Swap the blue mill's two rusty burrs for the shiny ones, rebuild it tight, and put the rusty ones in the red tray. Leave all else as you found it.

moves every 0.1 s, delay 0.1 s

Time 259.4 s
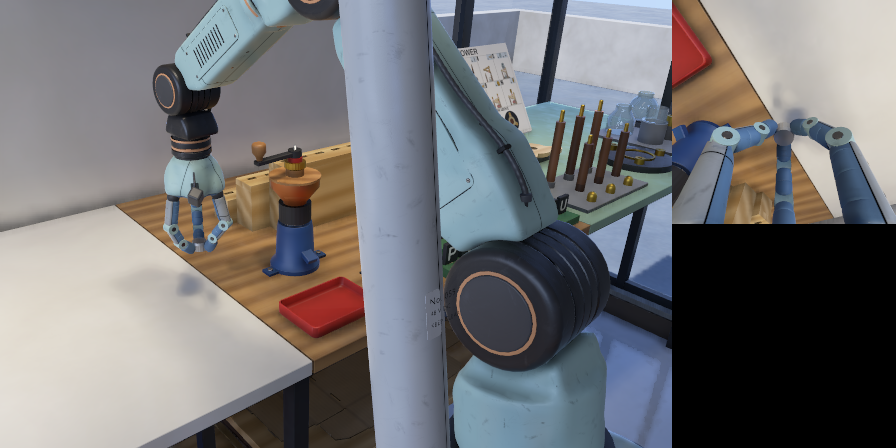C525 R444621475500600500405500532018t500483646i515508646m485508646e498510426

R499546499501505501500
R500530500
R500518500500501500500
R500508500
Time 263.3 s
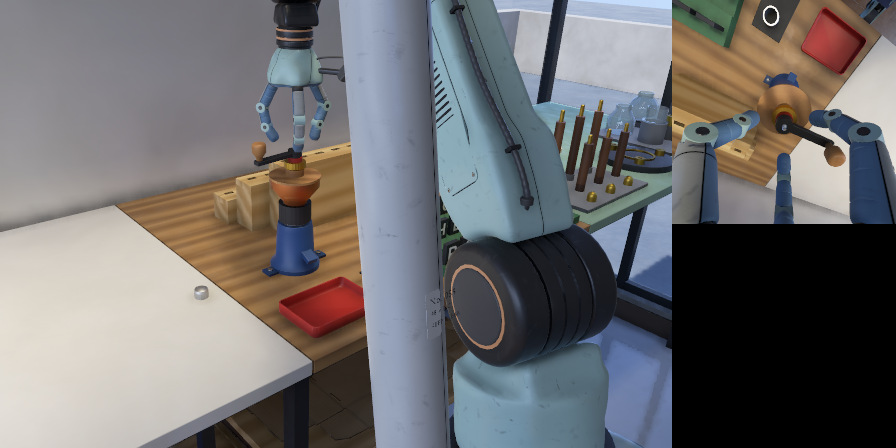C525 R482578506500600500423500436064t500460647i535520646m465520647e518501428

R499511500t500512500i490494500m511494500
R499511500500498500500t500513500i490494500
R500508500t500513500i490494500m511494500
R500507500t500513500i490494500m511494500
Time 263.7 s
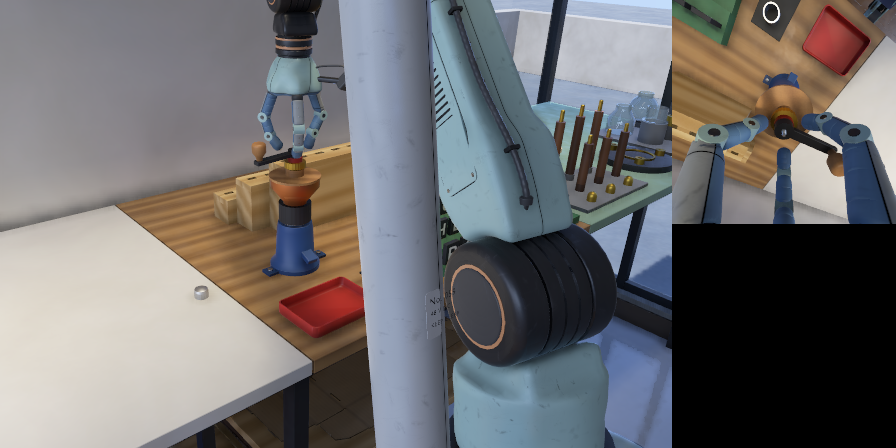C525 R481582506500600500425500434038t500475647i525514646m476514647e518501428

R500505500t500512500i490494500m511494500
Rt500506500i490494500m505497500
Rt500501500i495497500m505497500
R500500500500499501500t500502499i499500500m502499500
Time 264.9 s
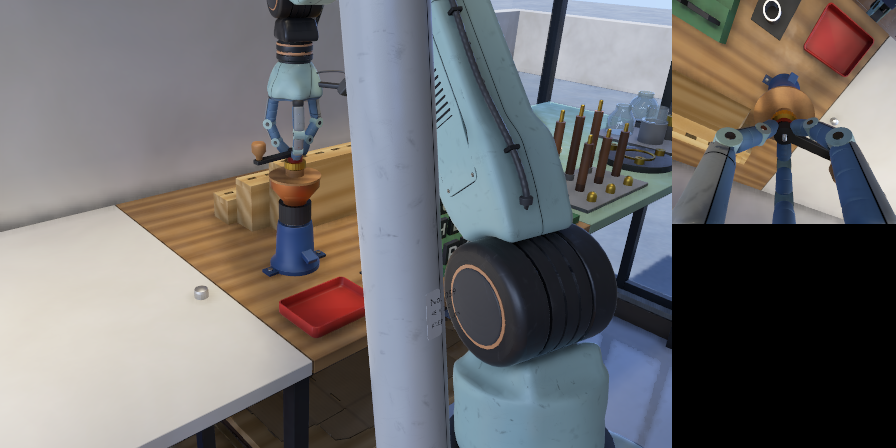C525 R482583506500600500425500434017t500484647i515508646m486508647e518501428

R499479498500503500500
R497475495500507500500
R493485486500513500500t500510495i489494494m511493494
R488499475500521500500t500511495i488493494m512492493
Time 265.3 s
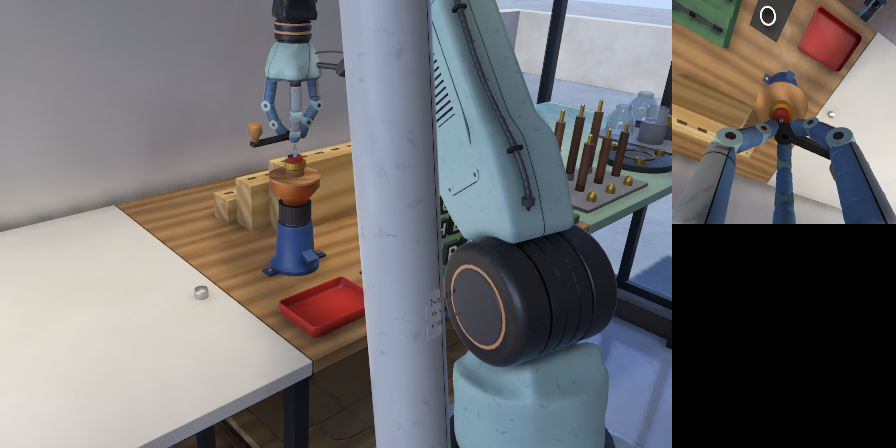C525 R480574503499600500418500442016t500485647i515509646m486509647e518499425

R483516466500532500500t500510495i490493494m511493494
R480528460500542500500t500509496i490493495m510493494
R480535458500548500500t500510495i489493494m512492493
R481536460500552500500t500511495i487492493m513491493
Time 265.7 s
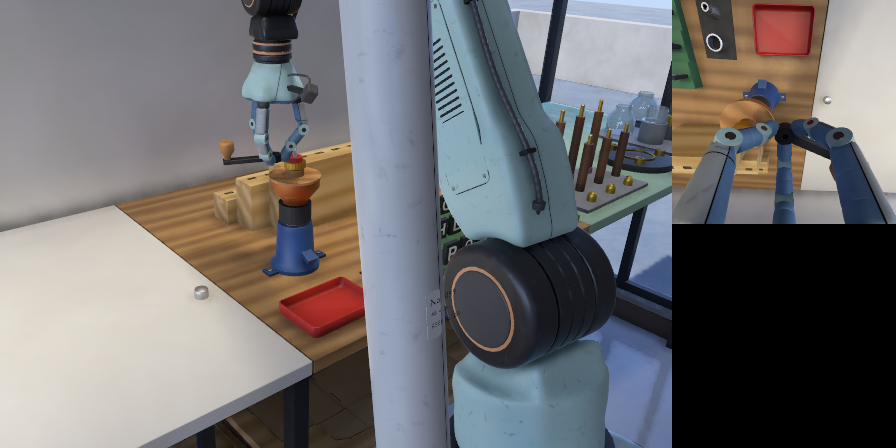C525 R472585487500600501400500496016t500485647i515509646m486509646e518495417

R481537462500554500500m513491492
R481537464500554501500
R482538464500554501500
R483537465500554501500t500512495
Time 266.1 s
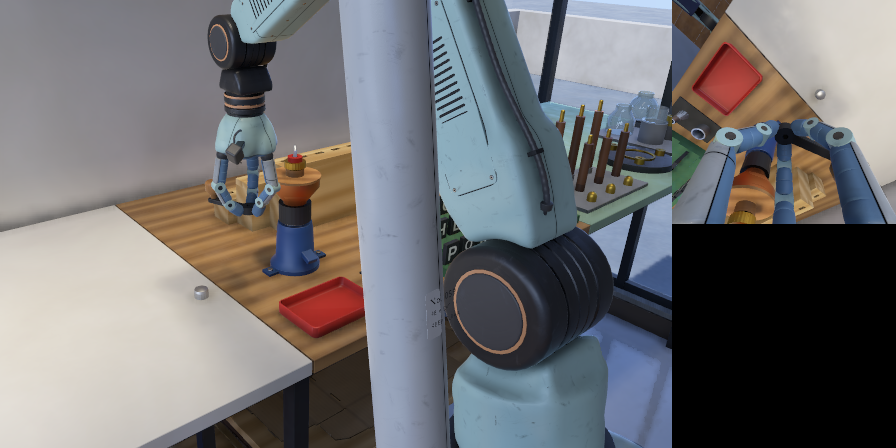C525 R464601470500600501428500569016t500485647i515509646m486509646e514494414

R482539464500554501500
R481541464500553500500
R481545464500552500500
R483545467500547501500
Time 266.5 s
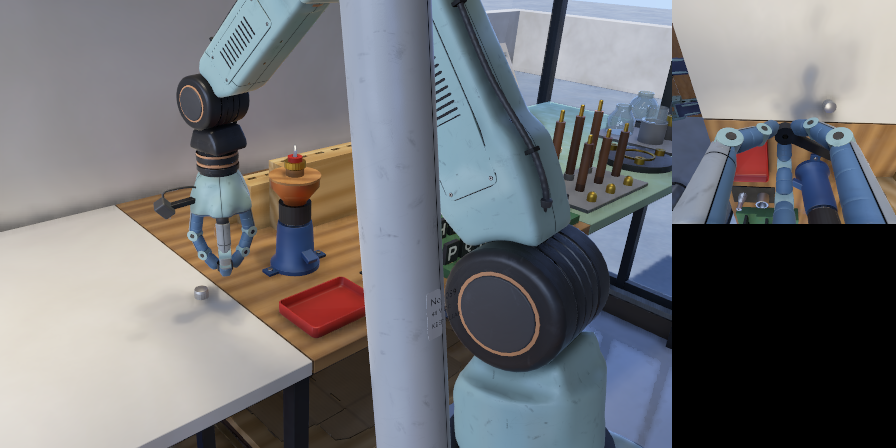C525 R456619455501600500497500600016t500485647i515509646m486509646e506498414

R487542474500537501500
R492536484500525501500
R496526493500513501500
R499516498
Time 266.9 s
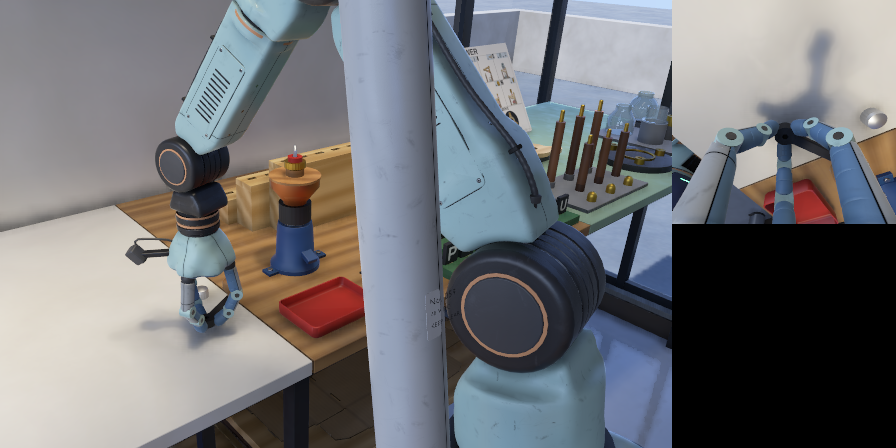C525 R452635447501600500537500593016t500485647i515509646m486509646e498504417

R501508499t500510495i489493494m511492494
Rt500508496i491494495m510494495
Rt500509496i489493494m511493494
Rt500510495i488492493m513492493
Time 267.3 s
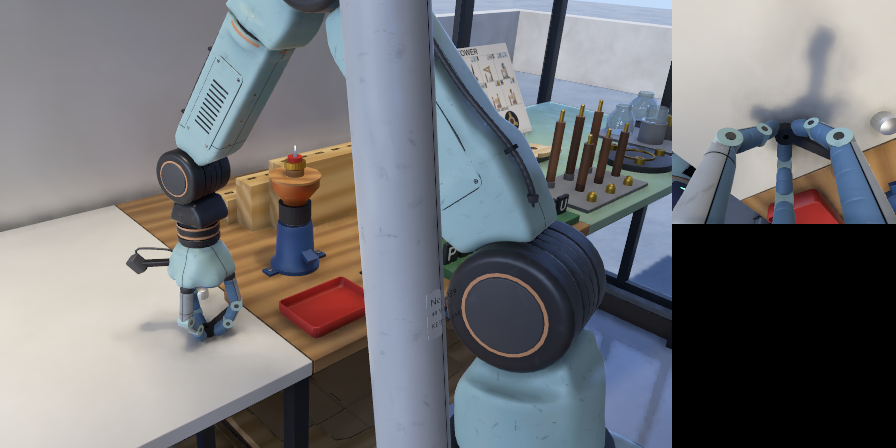C525 R452636447500600500537500593016t500486646i515509646m486509646e497505418

Rt500511495i487491493
Rm514491492
hold
hold
R500500500500500500500
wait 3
R500501501500499500500t500507497i492495496m508494496
R501502501500497499500t500501499i498499499m502499499
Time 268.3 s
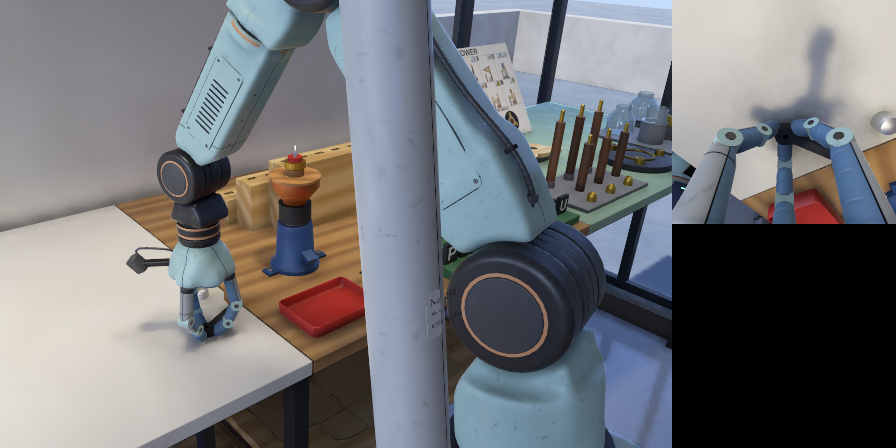C525 R452636447500600500537500593016t500485647i515509646m486509646e497505418

R501502500501497499500t500498500i501501500m499501500
R500500500t500496500i503502500m497502500
R500493500500501500500t500491500i507504500m493504500
R501483501500505500500t500477500i518510500m482510500
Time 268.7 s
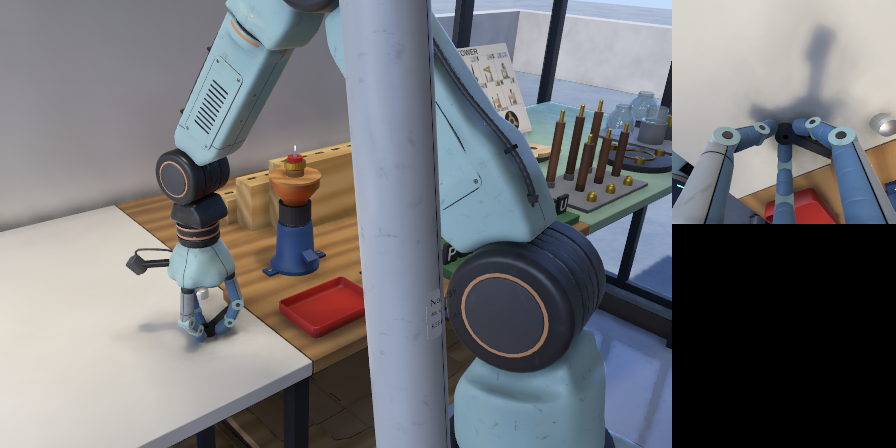C525 R452635447501600500535500594025t500480646i518511646m483511647e498504417

R504469507500514500500t500477500i518510500m481510500
R508459515500522500500
R513454525500530500500t500494500
R516454532500536500500t500499500
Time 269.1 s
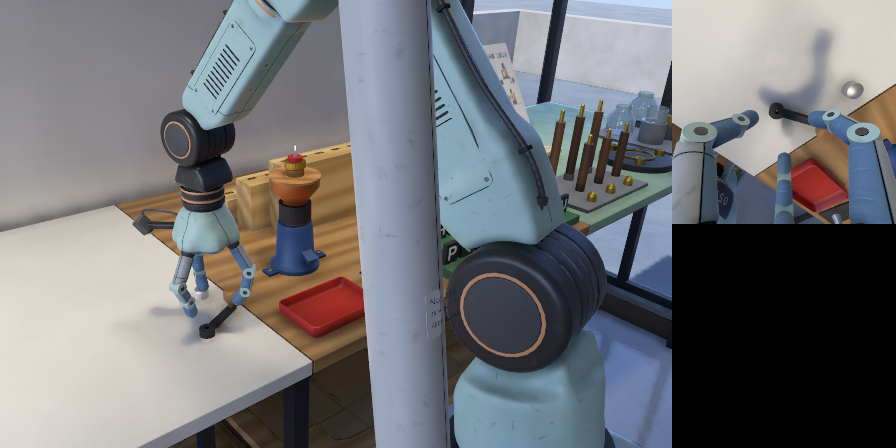C525 R455619453500600500561500579067t500458647i535521646m465521647e506498414

R519455538500542500500
R520458540500544499500
R520461541500546499500
R521462542500547499500
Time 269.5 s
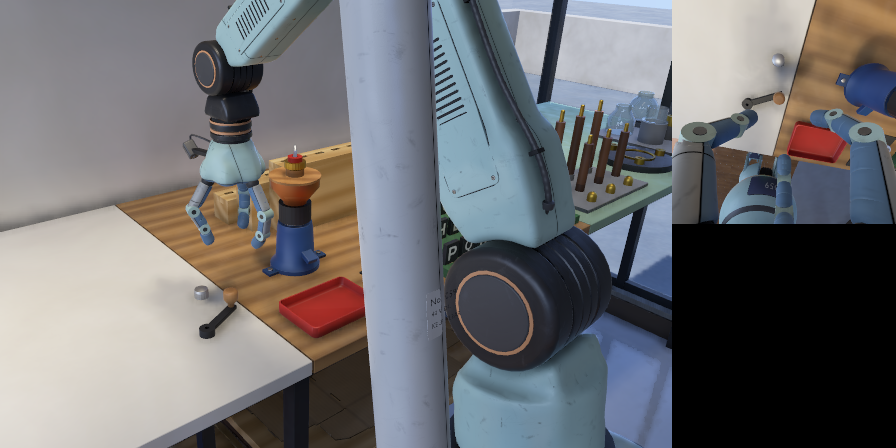C525 R463600470500600499597500525068t500458647i536521646m464521647e514494414

R522463543501547500500
R522464544501546500500
R522465544500544499500
R522467545500542499500
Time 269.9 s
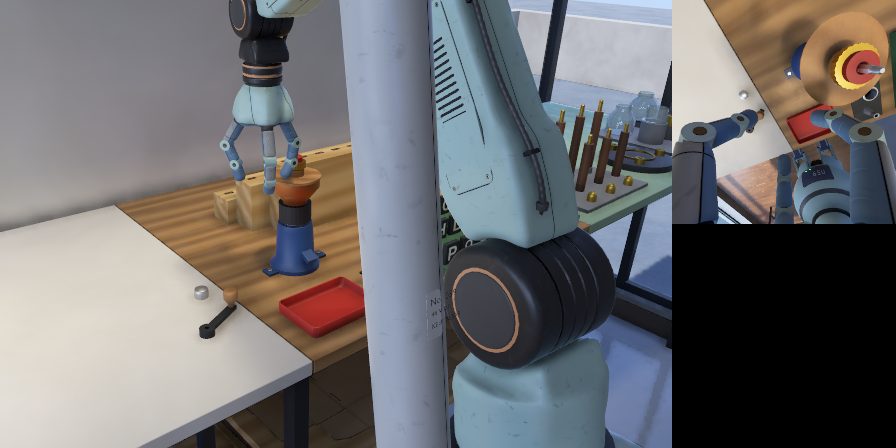C525 R473584489500600499591500458068t500458647i536521646m464521647e517496419

R520473541501534499500
R517481536501526499500
R512496525500518500500
R507510515500513500500
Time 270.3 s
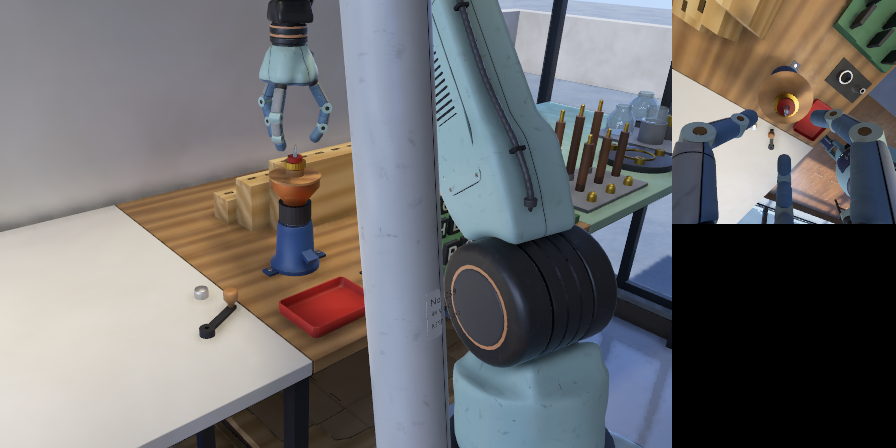C525 R481576504500600499566500425068t500458647i536521646m464521647e518500427

R503517506501507500500
R500517501
R500510500
R500504500
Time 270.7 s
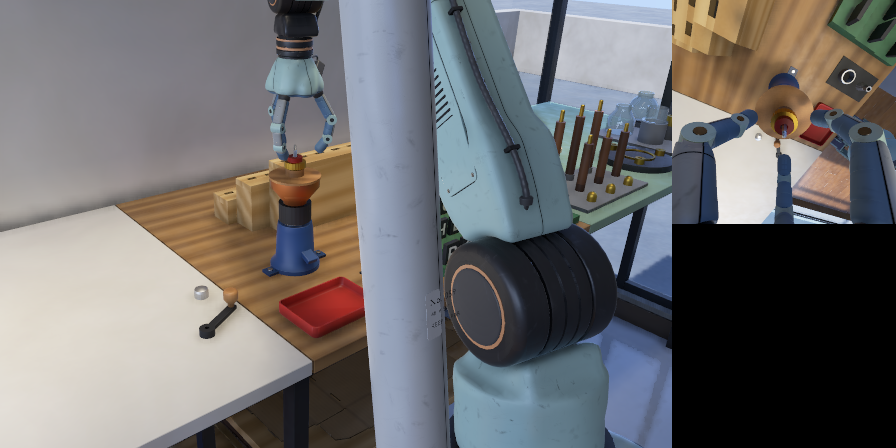C525 R482583506500600500561500421068t500458647i536521646m464521647e518501429

hold
hold
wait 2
R500507500t500505500i496497500m504497500
R500513500
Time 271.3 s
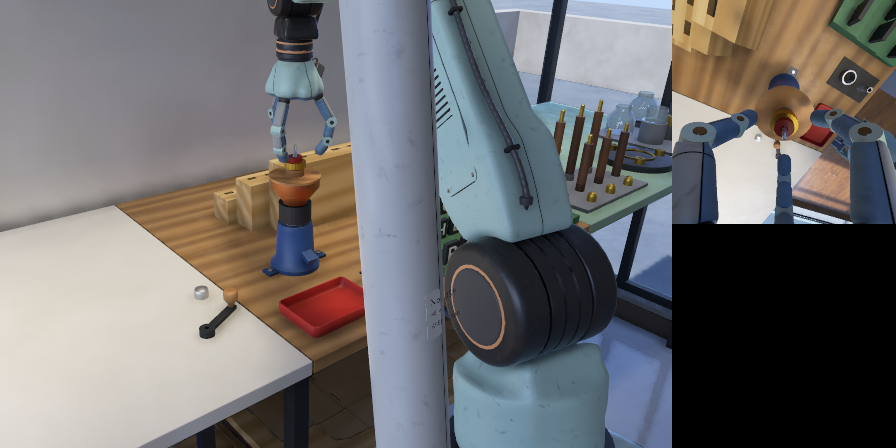C525 R482584506500600500561500421066t500459647i536521646m464521647e518501429

R500515500t500505500i496497500m504497500
R500513500t500505500i496498500m504497500
R500508500t500505500i496498500m505498500
R500503500t500505500i496498500m505498500
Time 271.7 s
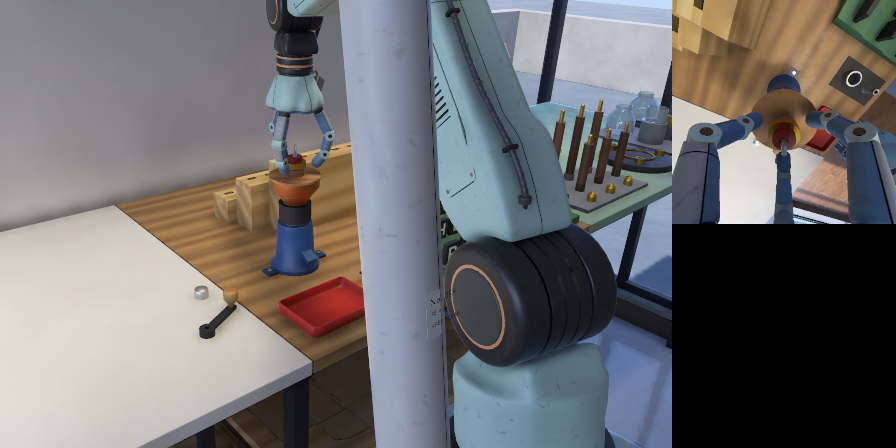C525 R482589506500600500561500421053t500466647i530517646m470517647e517502430

Rt500505500i496498500m505498500
Rt500505500i496498500m504497500
Rt500505500i496498500m504497500
Rt500505500i496498500m504497500
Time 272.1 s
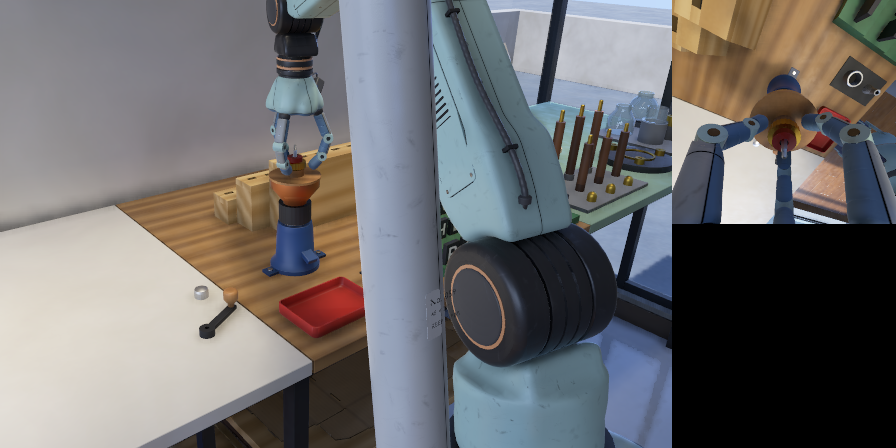C525 R482589506500600500561500421041t500472647i526515646m475514647e517502430

Rt500505500i496498500m504498500
Rt500505500i496498500m505498500
Rt500500499i496498500m501500500
Rt500502499i499499500m502499499
Rt500509496i491495496m510494495
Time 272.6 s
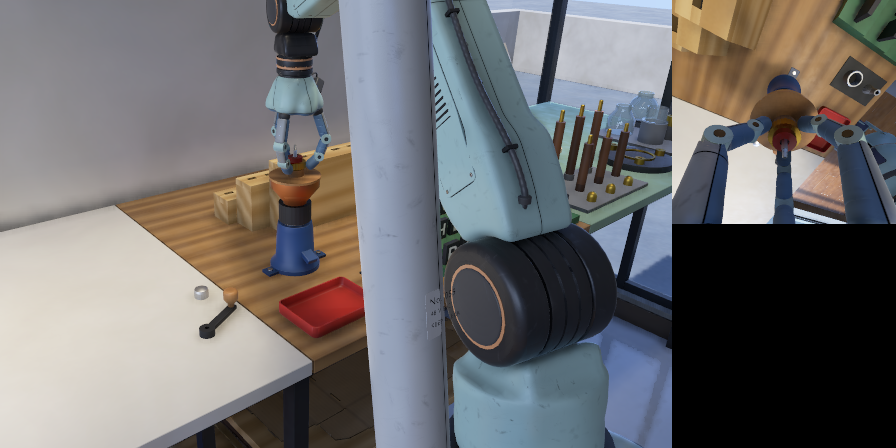C525 R482589506500600500561500421035t500475647i522513647m478513647e517502430

Rt500516494i484490492m518489491
Rt500519492i479488489m523487488
Ri480488489
Rm521488489
hold
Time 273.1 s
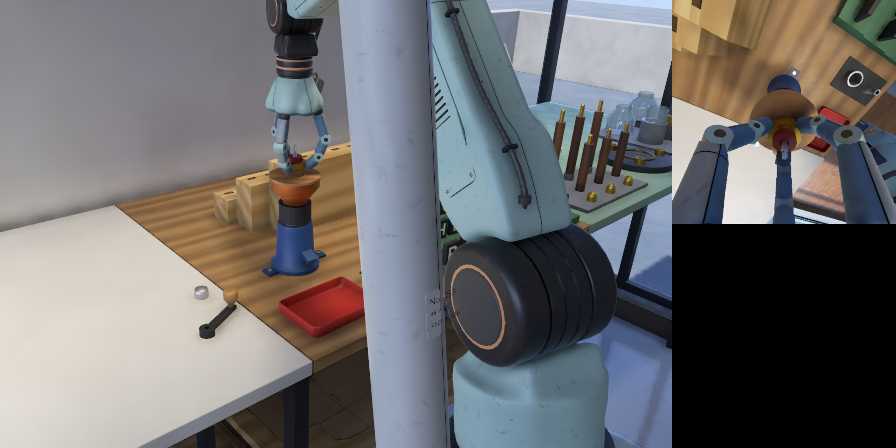C525 R482589506499600500561500421031t500477646i521512646m479512646e517502430

hold
R500499500500475499500
R500499500500450499500
R500499500499441500500
R500499500499439500500
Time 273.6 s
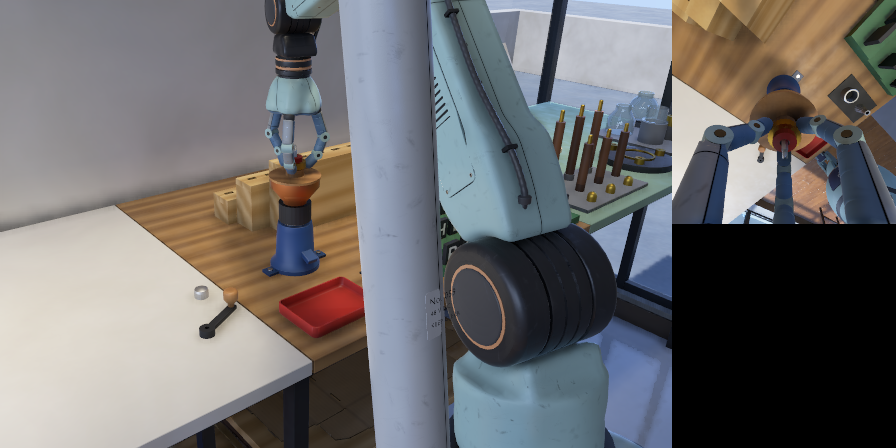C525 R481589506500600500590500456031t500477646i521512646m479512646e517502430

R500499500500439500500
R500499500500440500500
R500499500500440500500
R500499500499439500500
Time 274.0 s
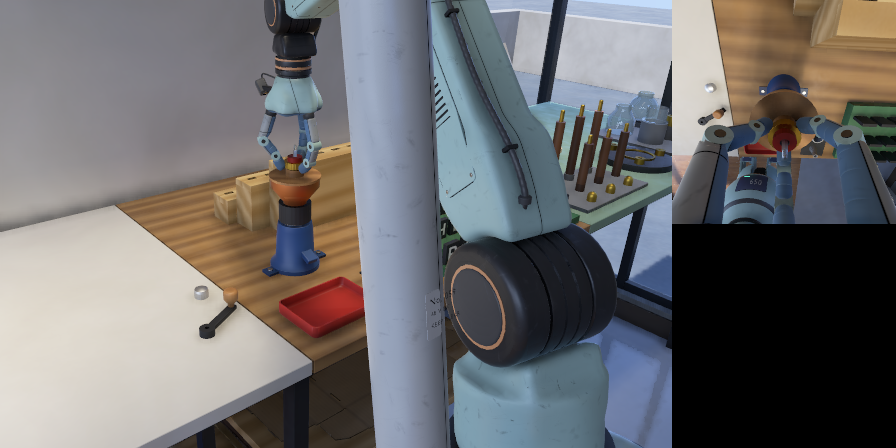C525 R481589506500600500590500543031t500477646i521513646m479512646e517502429

R500499500499439500500
R500499501500440500500
R500499501500441500500
R500499501500441500500
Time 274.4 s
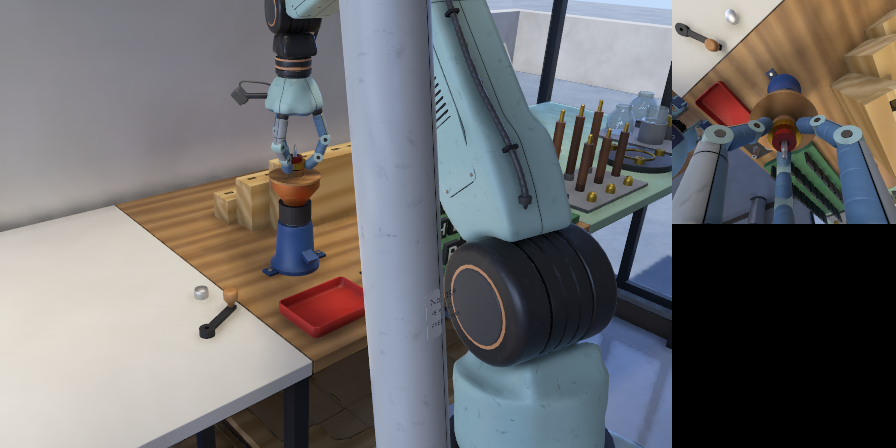C525 R482589505500600500522500598031t500477646i521512646m479512646e517502429

R500499501500440500500
R500499501500439500500
R500499501500439500500
R499499501500440500500
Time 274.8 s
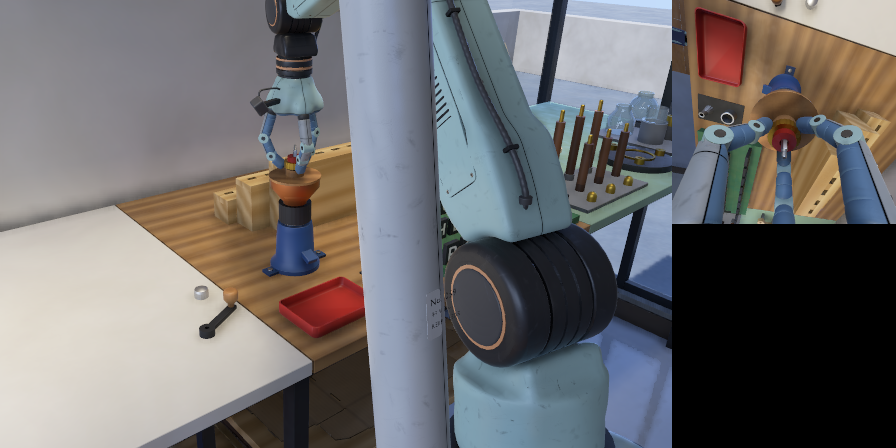C525 R482589505500600501438500578031t500477646i521512646m479512646e517502429

R499499501500439500500
R499499500500439500500
R499499500500440500500
R499499500500440500500
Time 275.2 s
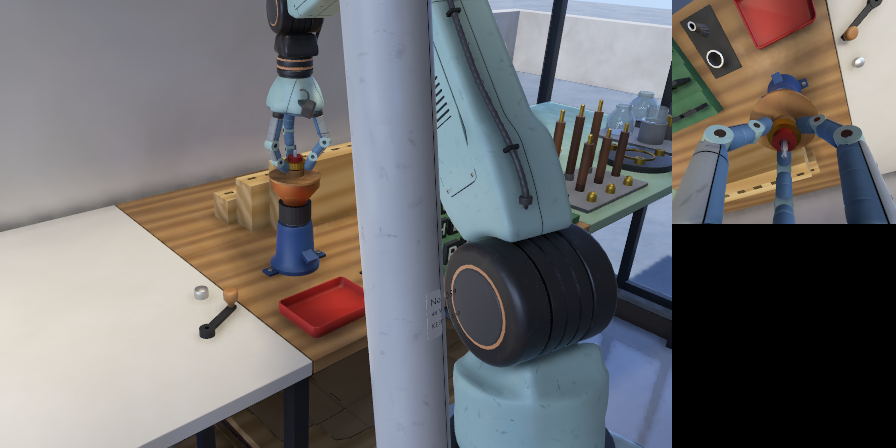C525 R482589506499600500400499500031t500477646i521512646m479512646e517502429

R499499500499440500500
R499499500499439500500
R499499500500439500500
R499499500500439500500
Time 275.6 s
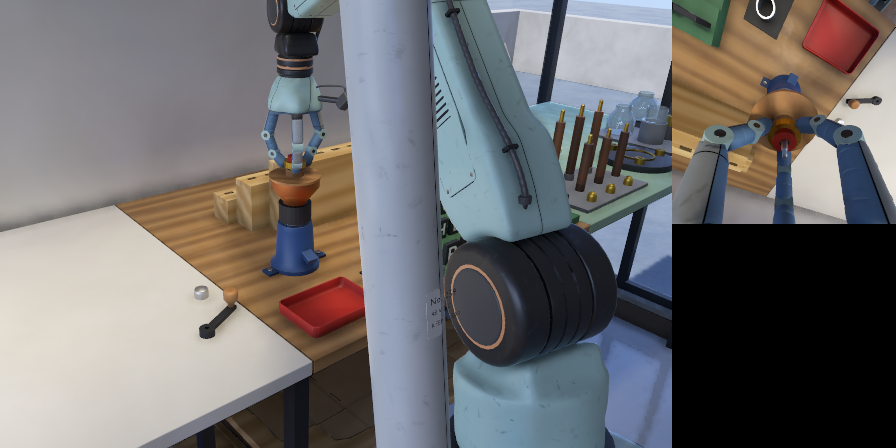C525 R482589506499600499437499422031t500477646i521512646m479512646e517502430

R499499500500440500500i480488489m520487489
R500499500500444500500
R500499499500464500500
R500499500500486500500
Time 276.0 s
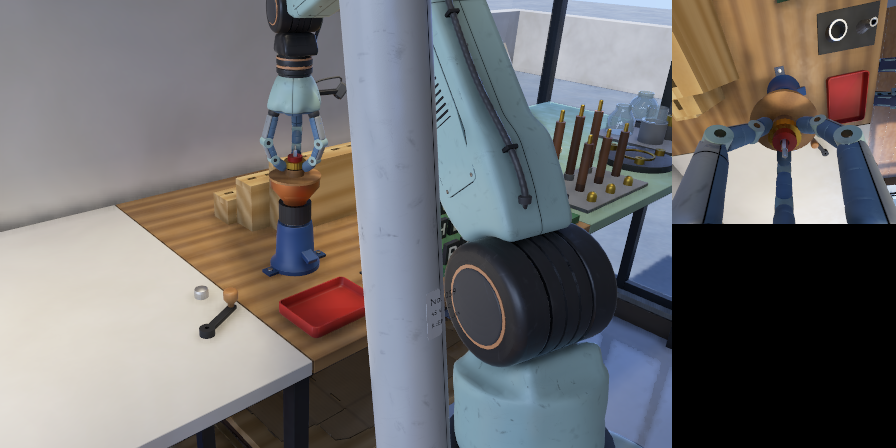C525 R482589506500600500515500401031t500477646i521512646m479512646e517502430

Rt500515493i483489491m517489491
Rt500513495i486491493m515490493
Ri487491494m514490493
hold
Rt500513495
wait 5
R499499500
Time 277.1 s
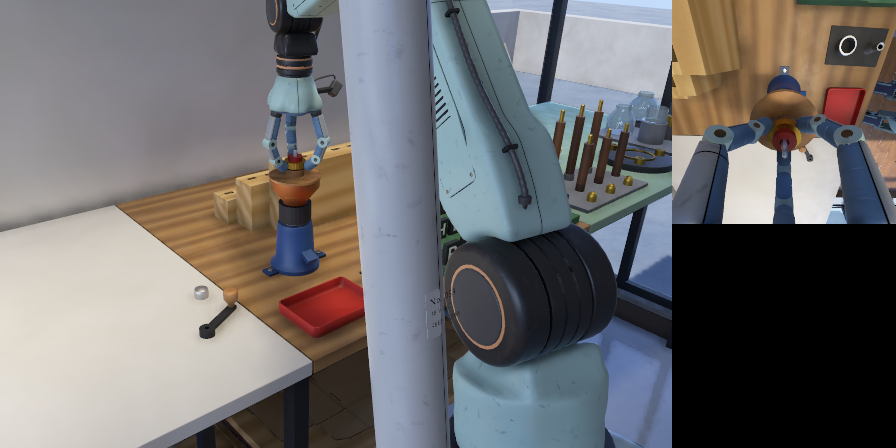C525 R482589506500600500520500402032t500477647i521512646m479512646e517502430

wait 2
R500499500500501500500t500506498i493495497m507495497
R500499500500506500500t500499500i499500500m500499500
R500499500500526500500t500498500i502501500m498501500
R500499500500546500500t500496500i503502500m496502500
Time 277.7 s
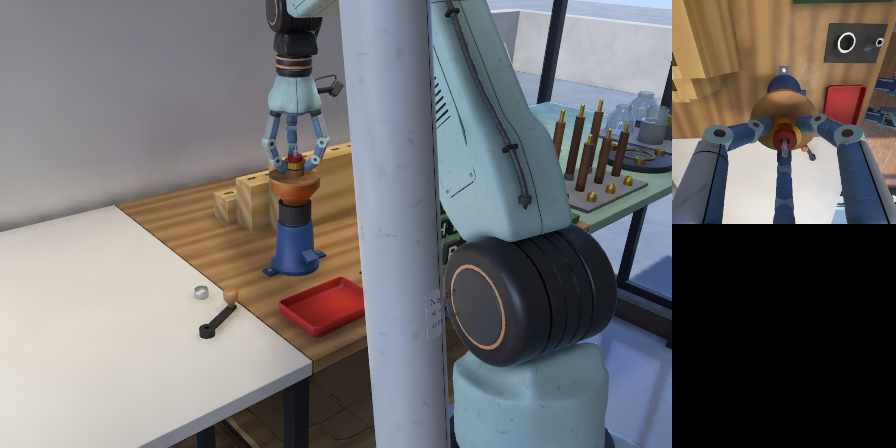C525 R481589506500600500504500400035t500475647i523513647m478513647e517502430

R500500500500557500500t500494500i504503500m495503500
R500501500500559500500m496502500
R500501500500559500500t500498500i501501500m498501500
R500500500500560500500
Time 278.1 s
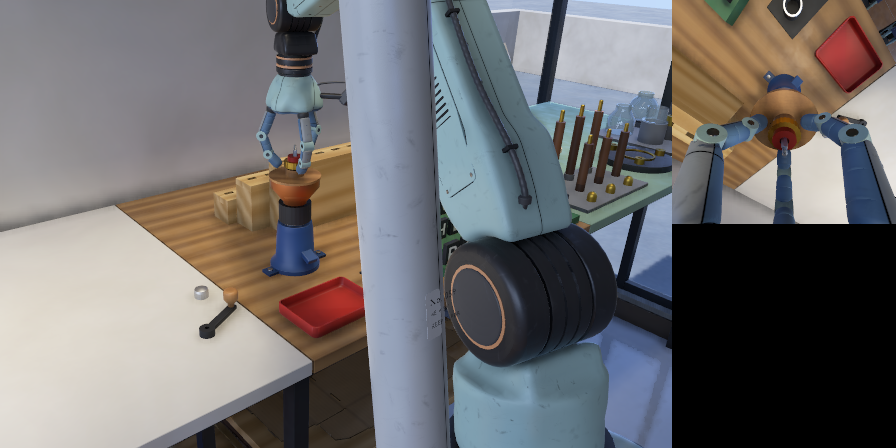C525 R481589506499600500427499432045t500469647i527515647m474515647e517502430

R500500499500561500500
R500500499500561500500
R500500500500560500500
R500500500500560500500
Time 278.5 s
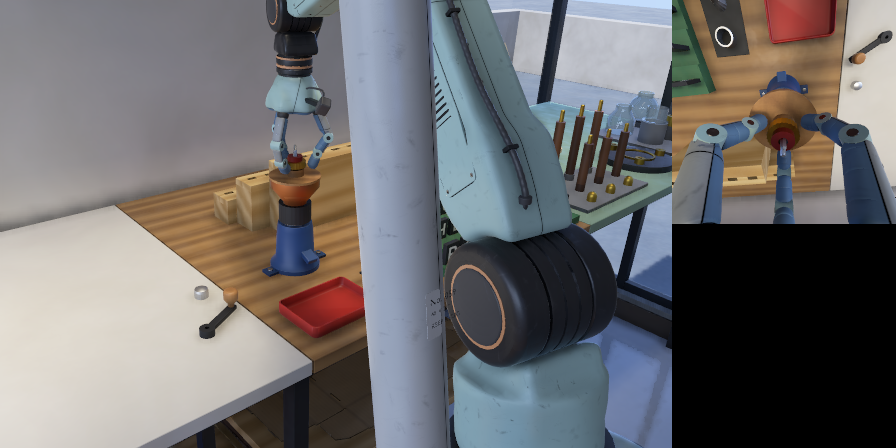C525 R481589506499600500401499515045t500470647i526515647m474515647e517502429

R500500500500561500500
R500500500501561500500
R500500500500560500500
R500500500500560500500
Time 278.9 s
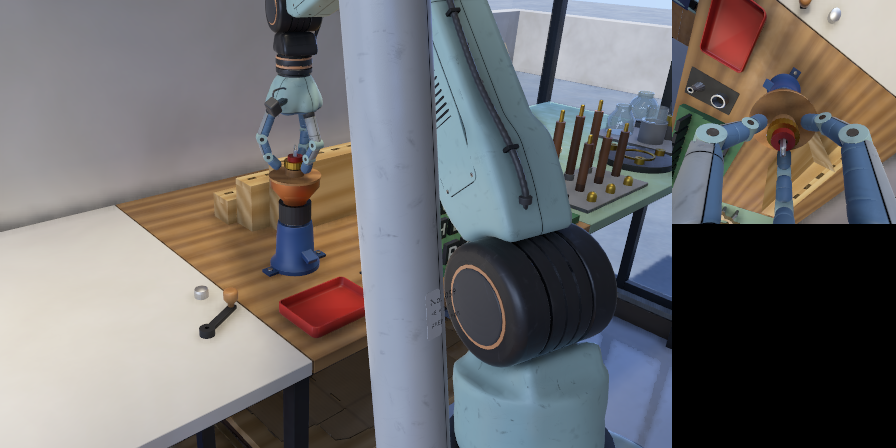C525 R481589506500600500450499587045t500470647i526515647m474515647e517502429

R500500500500561500500
R500500500500560500500
R500500500500559500500
R500500500501559500500
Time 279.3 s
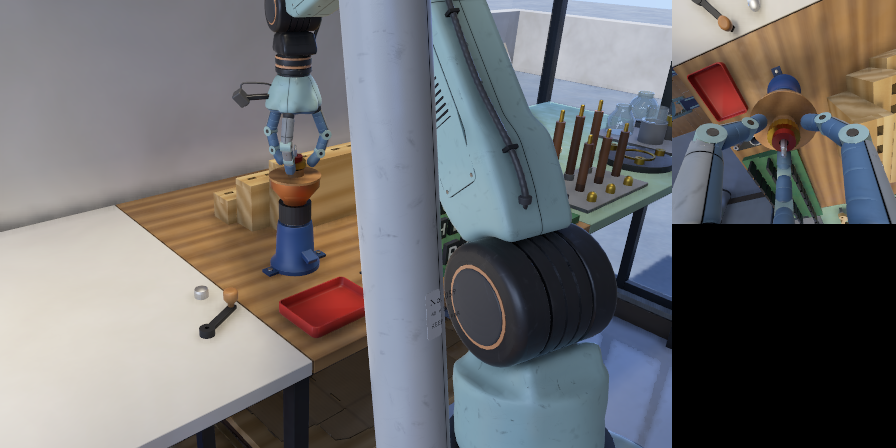C525 R481589506500600500537500593045t500470647i526515647m474515647e517502430

R500500500501560500500
R500500500500560500500
R500500500500560500500
R500500501501560500500
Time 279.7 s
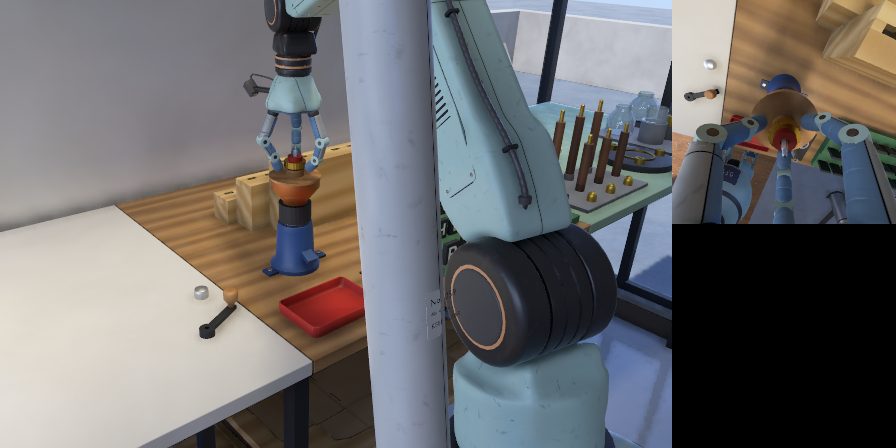C525 R481589506500600500596500529045t500470647i526515647m474515647e517502430

R500500500501560500500
R500500500500560500500
R500500500500560500500
R500500500500556500500
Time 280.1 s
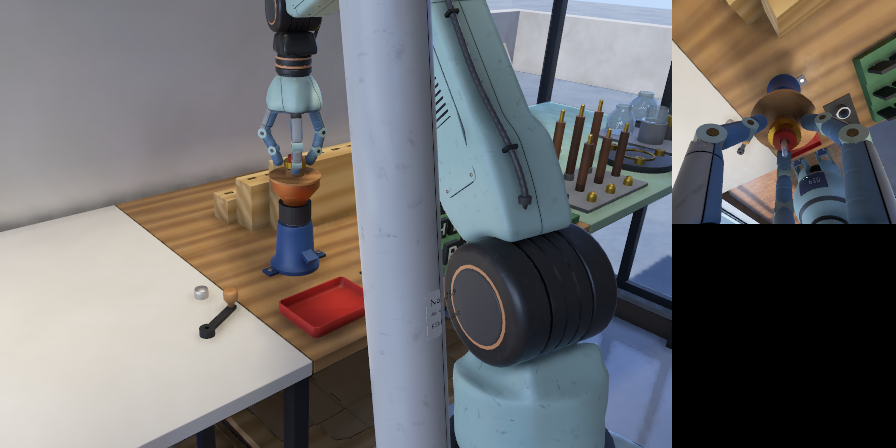C525 R481589506500600499583500444045t500470647i526515647m474515647e517502430

R500500500500536500500
hold
R500500500500502500500
hold
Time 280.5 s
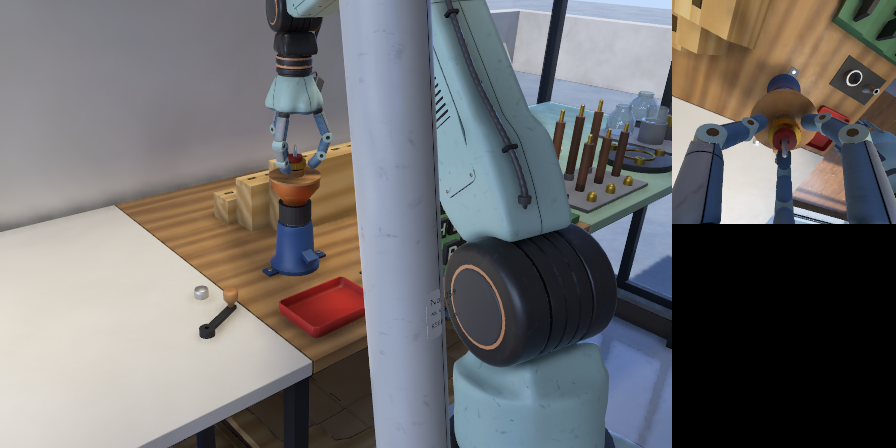C525 R481589506500600499561499420045t500470647i526515647m474515647e517502430

hold
R500500500501499500500t500506500i495497500m504497500
R500500500501498499500
R500500500500497499500t500506500m504497500
R500500500499493500500t500506500i495497500m505498500
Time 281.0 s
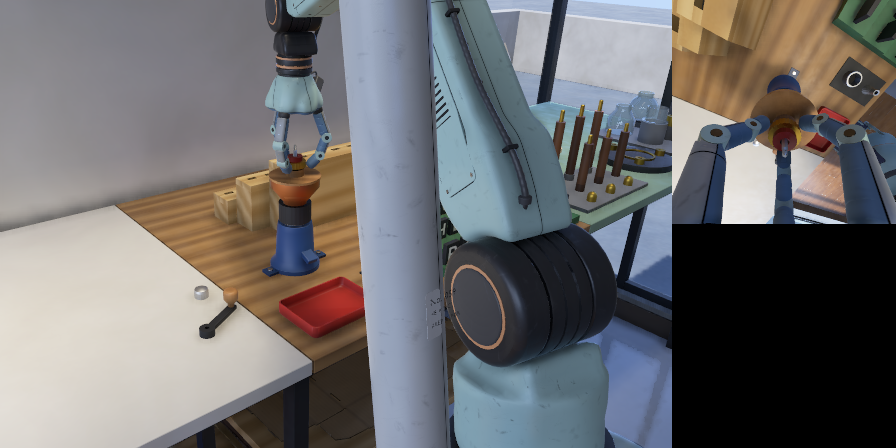C525 R482589506501600500562500422036t500475647i523513647m477513647e517502430

R500500500500476500500t500501500i499500500m505498500
R500500500500456500500t500504498i496497498m504498498
R500500500499445500500t500508497i491494496m509495496
R500500500499441500500t500512495i487491494m513493494
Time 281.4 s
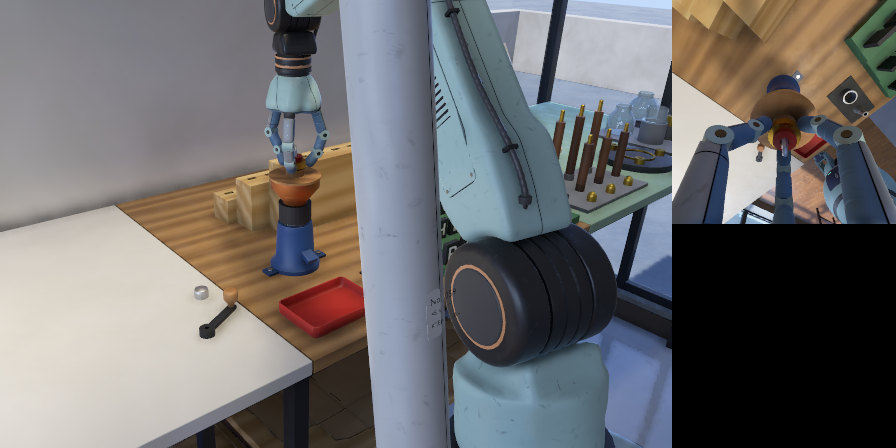C525 R481589506501600500590499457034t500476647i522513647m478512647e517502430

R500500500500440500500t500512495i486491493m514493493
R500500500500441501500
R500499500499440500500
R500499500499440500500
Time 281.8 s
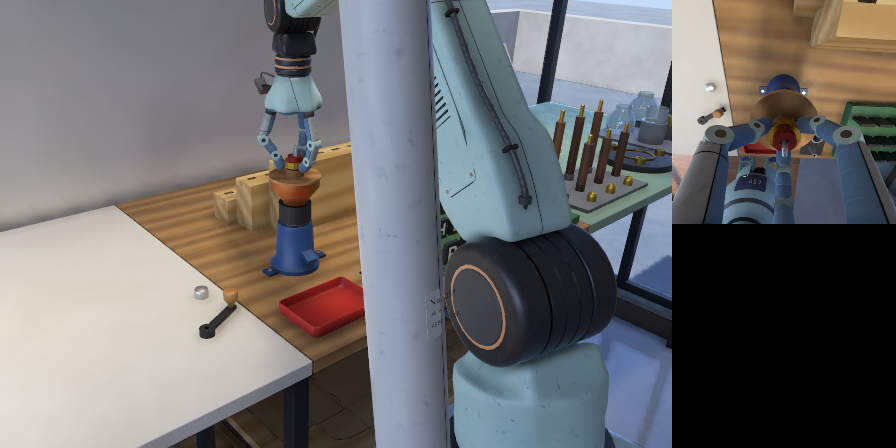C525 R481589506500600500590500543032t500477647i521513646m479512646e517502429

R500500500500440500500
R500499500500441500500
R500499501500440500500
R500500501499440500500i488491494
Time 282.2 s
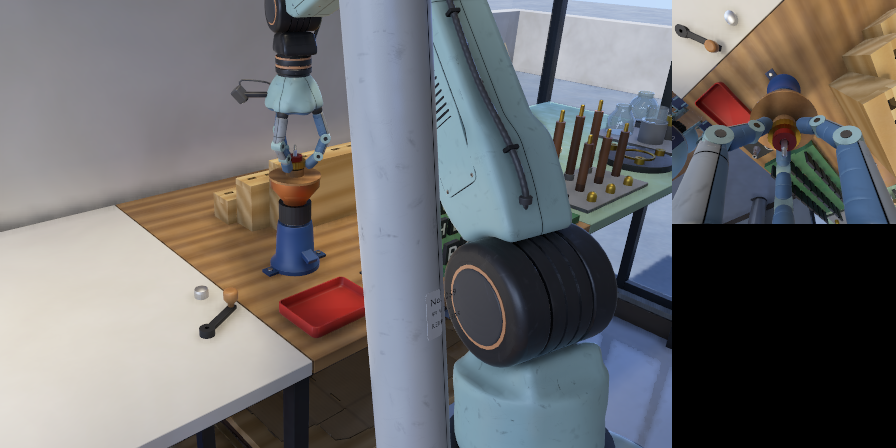C525 R481589505500600500523500597032t500477647i520513646m478512646e517502429

R500499501499439500500
R500499501500440500500
R500499500500439500500
R499499500500440500500
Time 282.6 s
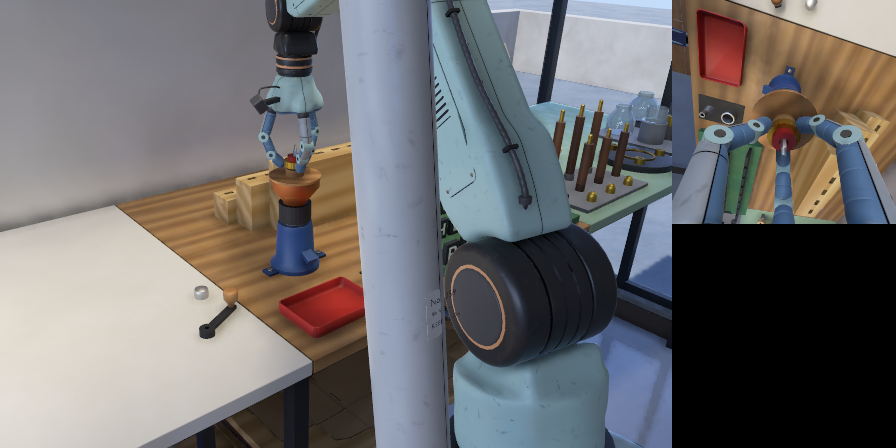C525 R482589506500600500438500578032t500476647i521512646m479511646e517502429

R499499501500440500500
R499499500500439500500
R499499500500439500500
R499499500500440500500
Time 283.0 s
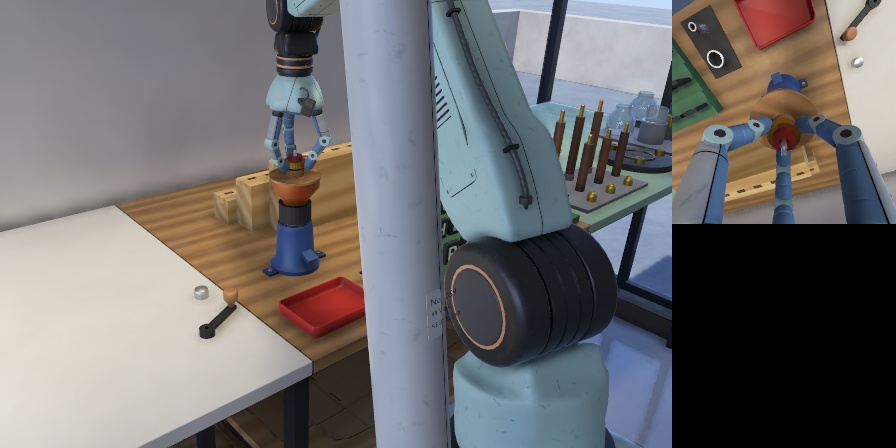C525 R482589506500600500400500500032t500476647i521512646m479511646e517502429

R499499500500440500500
R499499500500440499500
R499499500500439499500
R499499500499440500500
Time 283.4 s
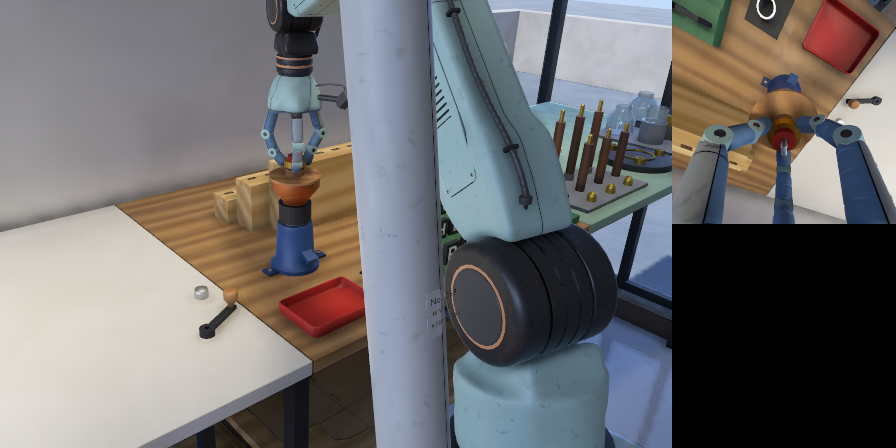C525 R482589506500600500438500422032t500476647i521512646m479512646e517502429

R500499500499440500500
R500499500500443500500
R499499500500465501500
R500499500500487501500
